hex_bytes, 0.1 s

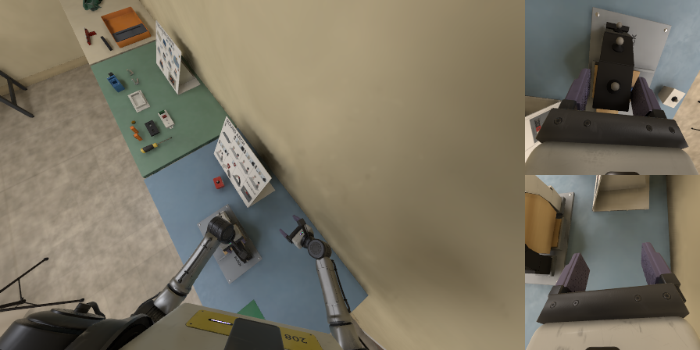R 125 843 87, -57 58 59, 72 0 69, 80. L -120 840 8, 21 93 -29, -82 1 -57, 62. Base. Head 10 68. Camera 1803, 0 93 37, 100 0 0

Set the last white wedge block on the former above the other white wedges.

80080080080080080026D80C80777C800800800273800800800800800
